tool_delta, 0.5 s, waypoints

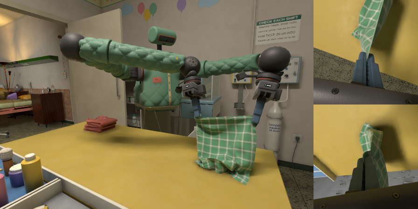R 160 142 615, 8 92 -39, 63 26 73, 2. L 329 141 518, -30 94 -14, 43 26 87, 2. Base. Camera 1143, 0 16 99, 100 2 0

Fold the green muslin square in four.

R514549525508500500498 L488548527508501500498 B500500500
